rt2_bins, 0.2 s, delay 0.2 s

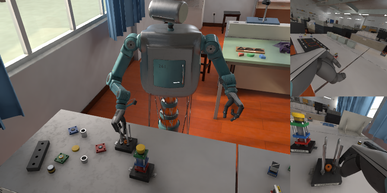R 483 -231 872, 30 36 -88, 81 -58 3, 0, tips 15 37 124, 16 55 125, 7 44 63. L 454 332 1019, 64 -45 -62, -58 -82 0, 11, tips 15 -28 124, 15 -66 125, 6 -44 74. Base. Camera 1430 86 1770, -82 -16 -55, -16 99 -4

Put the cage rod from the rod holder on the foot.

0 128 128 128 128 128 100 254 128 128 128 128 128 128 128 128 128 128 128 128 128 128 128 223 128 128 128 128 128 128 128 128 128 128 128 128
